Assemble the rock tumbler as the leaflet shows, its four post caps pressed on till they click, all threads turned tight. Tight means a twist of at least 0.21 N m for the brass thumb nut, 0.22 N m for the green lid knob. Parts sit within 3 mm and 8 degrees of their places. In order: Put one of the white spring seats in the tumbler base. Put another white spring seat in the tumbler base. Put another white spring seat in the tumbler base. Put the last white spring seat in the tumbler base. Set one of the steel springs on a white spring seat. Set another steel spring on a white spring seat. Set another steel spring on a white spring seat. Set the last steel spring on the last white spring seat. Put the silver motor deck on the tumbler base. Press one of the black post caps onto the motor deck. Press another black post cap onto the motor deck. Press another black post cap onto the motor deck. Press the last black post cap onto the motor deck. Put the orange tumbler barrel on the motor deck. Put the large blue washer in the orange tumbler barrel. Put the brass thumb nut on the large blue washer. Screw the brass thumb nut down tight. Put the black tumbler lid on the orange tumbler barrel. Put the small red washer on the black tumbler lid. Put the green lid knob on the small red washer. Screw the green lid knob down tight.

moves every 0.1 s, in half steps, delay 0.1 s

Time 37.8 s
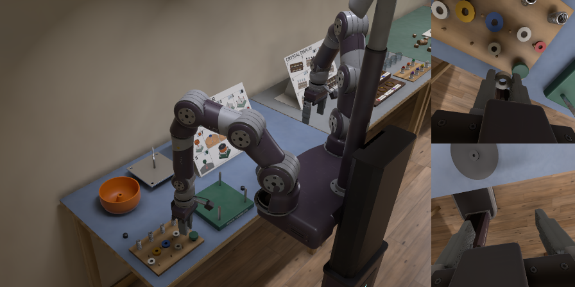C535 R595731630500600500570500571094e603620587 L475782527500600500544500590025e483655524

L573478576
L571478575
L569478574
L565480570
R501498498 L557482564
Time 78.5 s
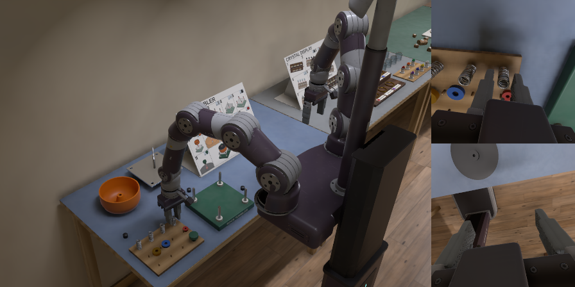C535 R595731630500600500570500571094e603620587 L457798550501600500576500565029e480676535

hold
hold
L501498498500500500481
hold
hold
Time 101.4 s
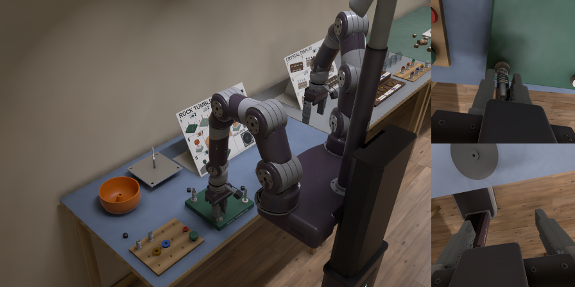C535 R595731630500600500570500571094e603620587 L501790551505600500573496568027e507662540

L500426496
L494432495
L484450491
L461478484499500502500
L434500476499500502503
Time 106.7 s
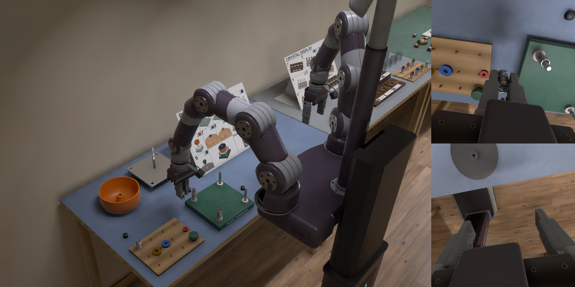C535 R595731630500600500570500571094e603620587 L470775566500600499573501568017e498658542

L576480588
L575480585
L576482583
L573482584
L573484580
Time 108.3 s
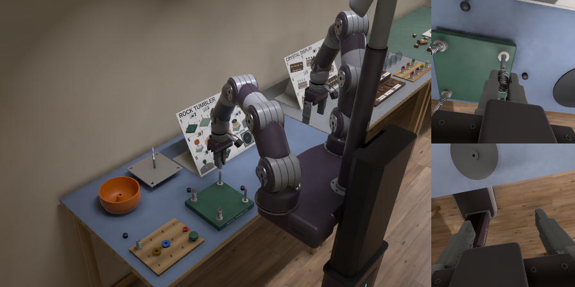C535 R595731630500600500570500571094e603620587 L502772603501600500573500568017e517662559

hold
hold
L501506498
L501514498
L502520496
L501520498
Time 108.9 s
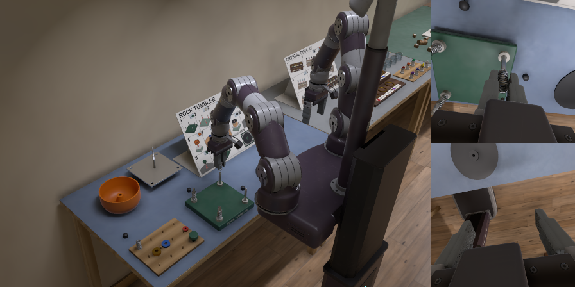C535 R595731630500600500570500571094e603620587 L502775603501600499573500568017e517664560

L501518498
L501512498
L501506498
hold
hold
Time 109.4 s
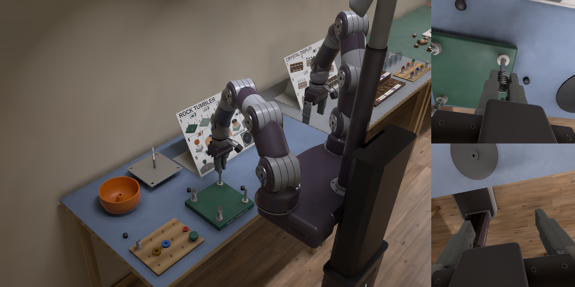C535 R595731630500600500570500571094e603620587 L502779603501600500573500568017e517667561

hold
L500512496
L500528496
L501546498
L500556500
L501546498
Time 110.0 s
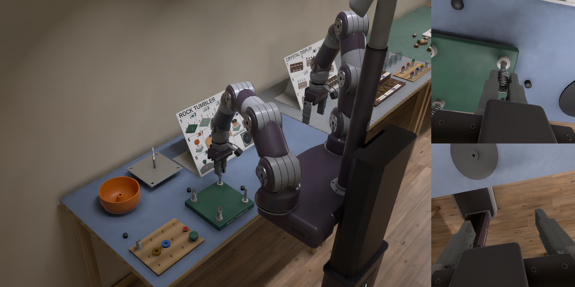C535 R595731630500600500570500571094e603620587 L502784603501600499573500568017e516672563

L499530497502500501510
L499512497
hold
L501498498
hold
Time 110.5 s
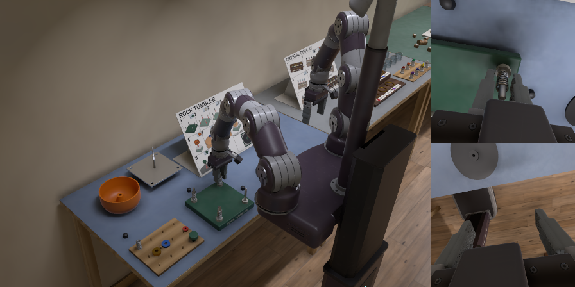C535 R595731630500600500570500571094e603620587 L502792603500600500573500568027e516678564

hold
hold
L499484497
L500468496
L500444496
L500428496
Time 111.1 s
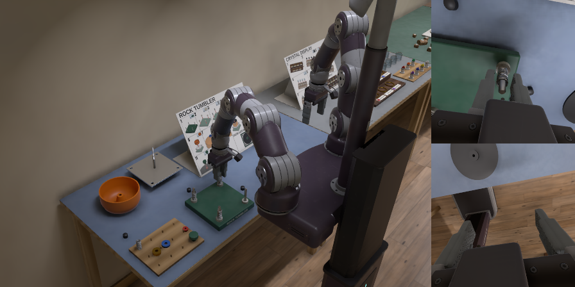C535 R595731630500600500570500571094e603620587 L502786603500600500573500568027e516672563

L496428494
L491444487
L477470469
L459492450500498500503
L441506431
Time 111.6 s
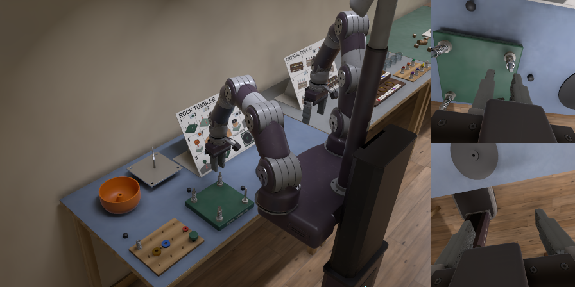C535 R596731630500600500570500571094e603620587 L497775597500600500573499568030e514662557

L431508420
L427508416
L426510413
L426510413
L426510413
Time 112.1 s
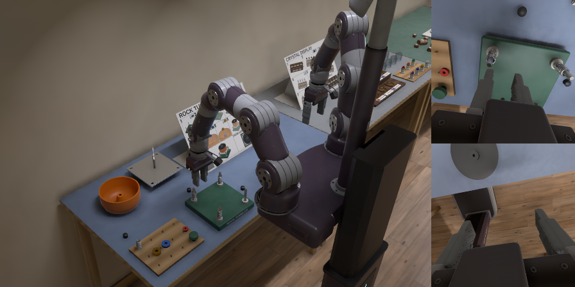C535 R595731630500600500570500571094e603620587 L480777578501600501573499569030e504660549

L425508415
L425508415
L426508413
L426510413
L426510413
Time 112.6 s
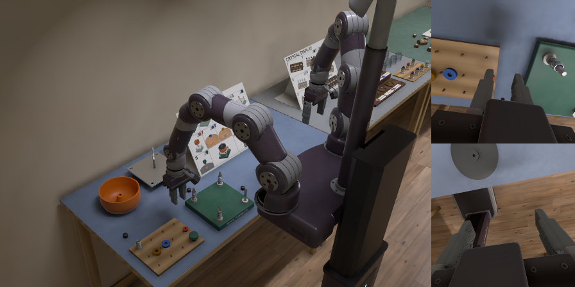C535 R595731630500600500570500571094e603620587 L461780556501600501573499569030e490661536

L425508415
L427508416
L427508416
L427508416
L429508419
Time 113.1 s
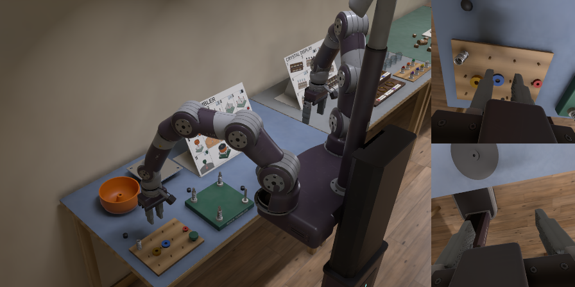C535 R595731630500600500570500571094e603620587 L441782534501600501573499569030e478666521

L441514431
L455520449
L474524470
L488524488
L497514497
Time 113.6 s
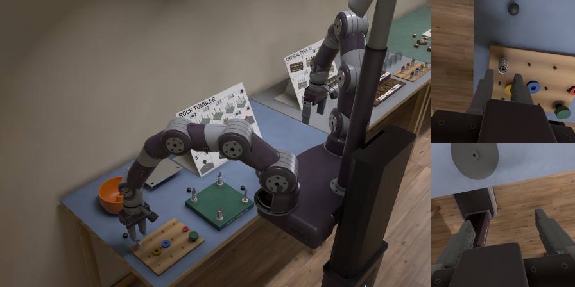C535 R595731630500600500570500571094e603620587 L429788520501600501573499569030e470675511

hold
L502498501500500500500
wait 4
L502498501
L504498502
hold
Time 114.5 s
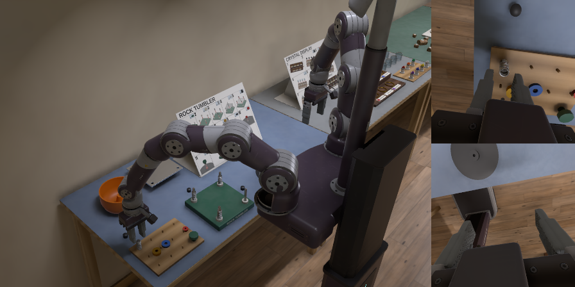C535 R595731630500600500570500571094e603620587 L429789520501600501573499569030e470676511

hold
hold
L500508500
L500520500
L502534501
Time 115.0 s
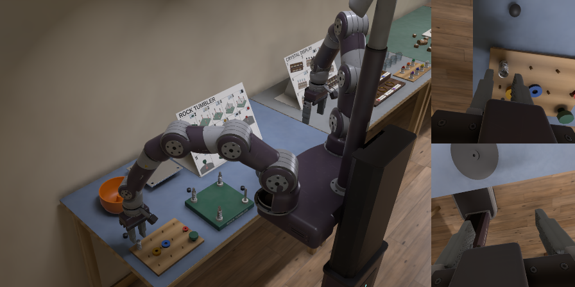C535 R595731630500600500570500571094e603620587 L429791520501600501573499569030e470678511

L502542501
L500536500
L501520498
L503508499
hold
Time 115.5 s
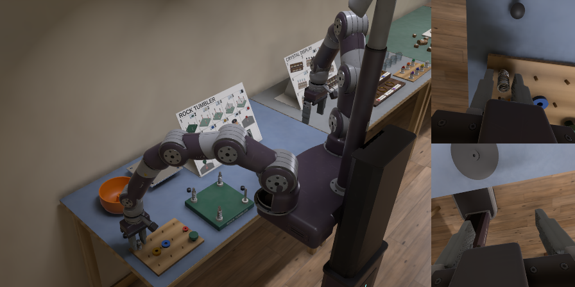C535 R595731630500600500570500571094e603620587 L429799521501600501573499569030e468684511

hold
L501498498500500500480
L501498498
hold
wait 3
L503484499
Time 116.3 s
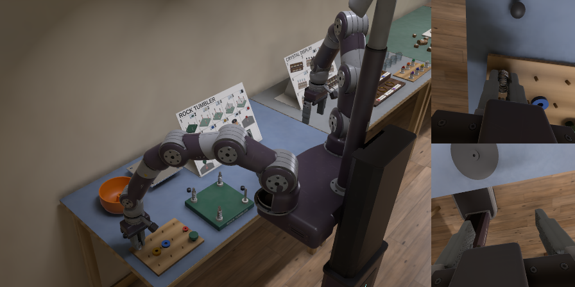C535 R595731630500600500570500571094e603620587 L429799520501600501573499569017e468685511

L505470503
L518464508
L534468518
L558472531
L580478546
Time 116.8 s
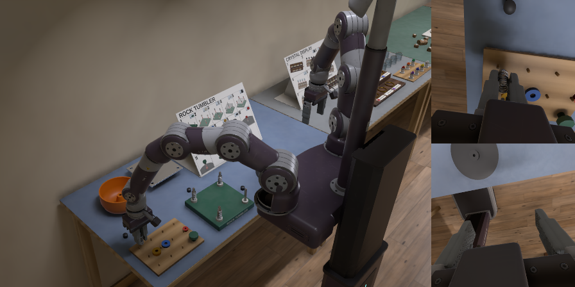C535 R595731630500600500570500571094e603620587 L433792523500600501573500569017e472675514

L594480554
L599480557
L601478558
L602478556501502498500
L602480556
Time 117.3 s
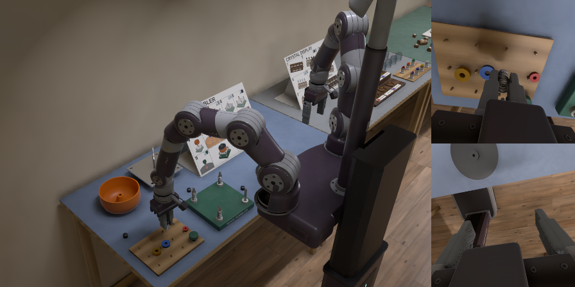C535 R595731630500600500570500571094e603620587 L456787536500600500573500569017e481666524

L602480556
L599480557
L599480557
L601480558
L601478558
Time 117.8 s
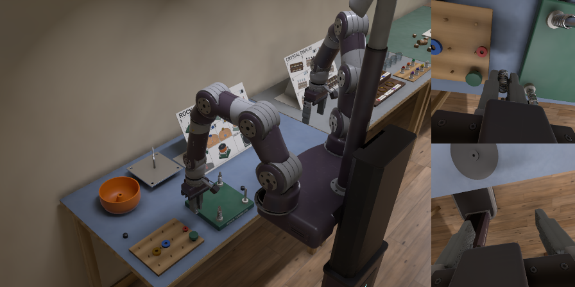C535 R595731630500600500570500571094e603620587 L484782552500600500573500568017e501656539

L601478558
L600480555
L602478556
L599478557
L597480553
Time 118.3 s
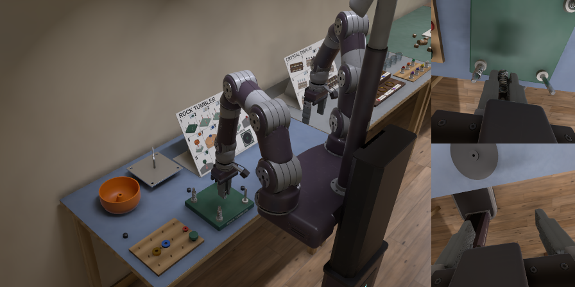C535 R595731630500600500570500571094e603620587 L510776567500600500573500568017e521652548

L587482546
L562486533
L538492522
L517496510
L505498503500500500500
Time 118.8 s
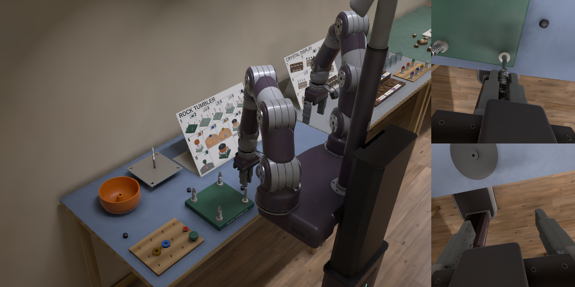C535 R596731630500600500570500571094e603620587 L526773577500600500573500568017e531650551

L501498498
hold
hold
L496506498
L494514499
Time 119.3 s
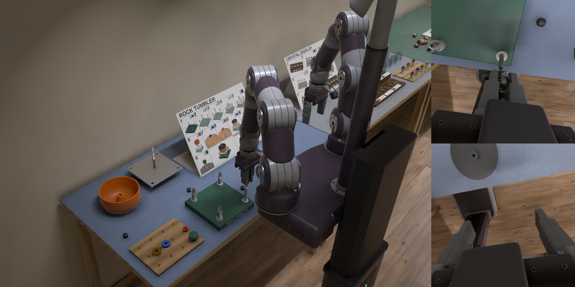C535 R595731630500600500570500571094e603620587 L527773577500600500573500568017e532650551

L492518498
L494518499
L496516498
L499512497
L500510496
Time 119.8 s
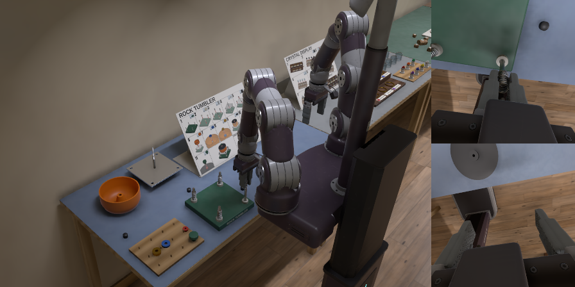C535 R596731630500600500570500571094e603620587 L526777578500600500573500568017e530654554

hold
hold
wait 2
L500506496
L500504496
L502504496
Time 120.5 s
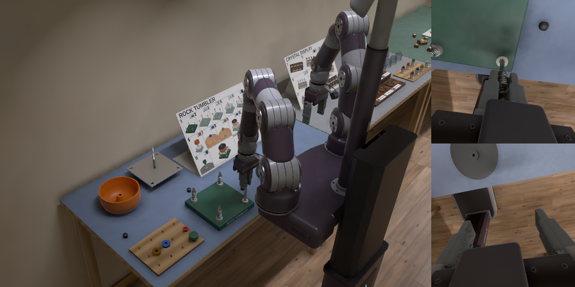C535 R596731630500600500570500571094e603620587 L526777578500600500573500568017e530654554

L501502494
hold
L498502495
hold
L497504497
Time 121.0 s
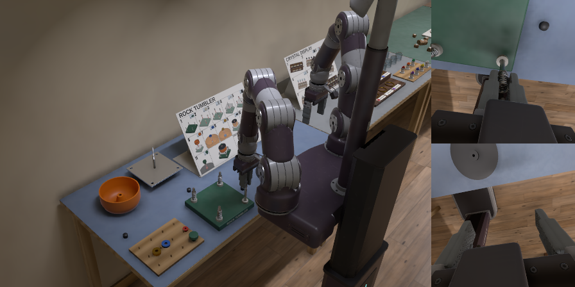C535 R596731630500600500570500571094e603620587 L526777577500600500573500568017e530654553

L498504499
L500502500
hold
L502502501
L503504499
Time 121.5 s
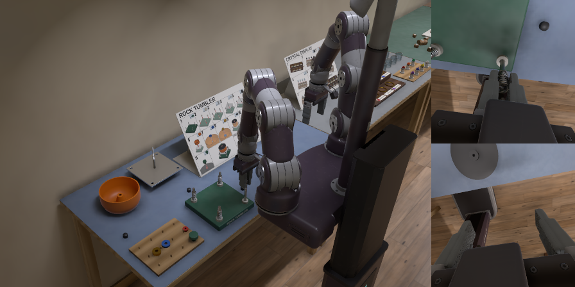C535 R595731630500600500570500571094e603620587 L526777578500600500573500568017e530654554

L505502498
L503502497
L503502495
L500502491
hold
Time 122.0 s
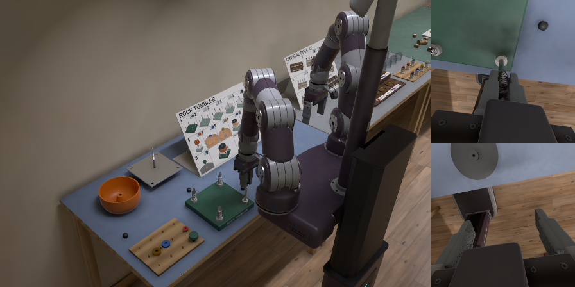C535 R595731630500600500570500571094e603620587 L526777578500600500573500568017e531654554

L498504490
L498504490
L496502489
L494504493
hold
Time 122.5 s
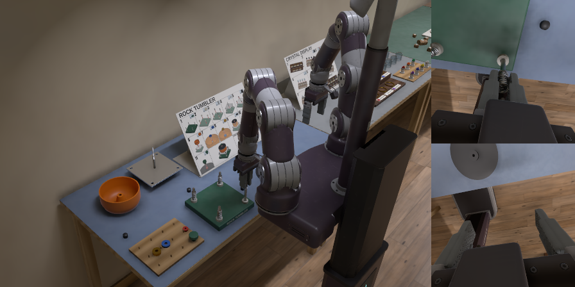C535 R596731630500600500570500571094e603620587 L526777577500600500573500568017e530654553

L496502498
L495502502
L497502503
L498502504
L501504503
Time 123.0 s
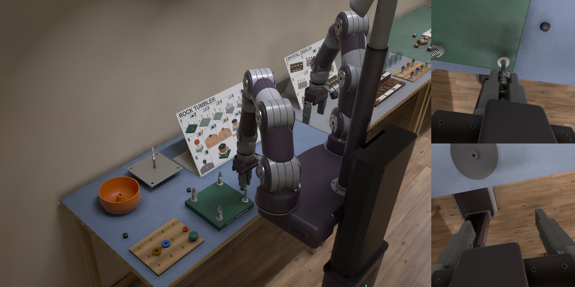C535 R595731630500600500570500571094e603620587 L525777578500600500573500568017e530654554

L502502501
L504502502
L505502503
hold
L504502500
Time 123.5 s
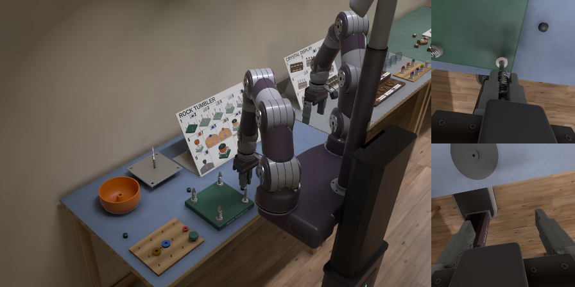C535 R595731630500600500570500571094e603620587 L526777578500600499573500568017e530654554

hold
L503502497
L503502495
L503502495
L505502494
